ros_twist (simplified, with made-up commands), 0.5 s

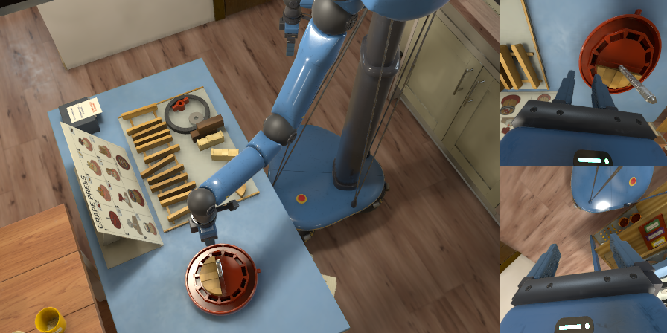R 176 -215 889, 0 0 -100, 0 100 0, 94. L 399 623 926, 0 1 -100, -31 95 1, 34. Base. Camera 206 1213 2355, 5 -51 -86, -100 -7 -2

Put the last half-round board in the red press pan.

right_twist: {linear: {x: 0.000, y: 0.000, z: 0.000}, angular: {x: 0.00, y: 0.00, z: 0.00}}
right_gripper: {position: 0.094}
left_twist: {linear: {x: -0.074, y: -0.270, z: -0.104}, angular: {x: 0.00, y: -0.01, z: 0.40}}
left_gripper: {position: 0.034}
cmd_vel: {linear: {x: 0.000, y: 0.000}, angular: {z: 0.000}}
